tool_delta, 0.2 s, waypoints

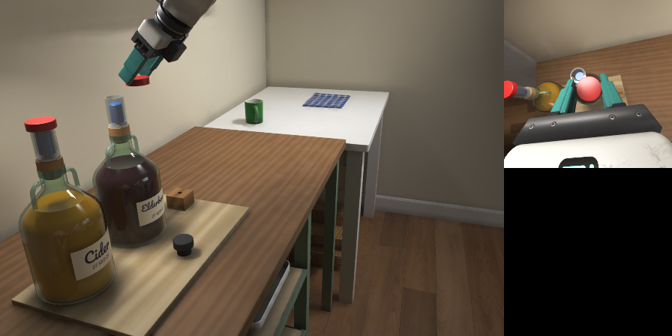R -233 138 839, -66 71 27, 37 0 93, 45. Base. Camera 506, -1 38 92, 100 3 0

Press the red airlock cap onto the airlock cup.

R500500500500500500485
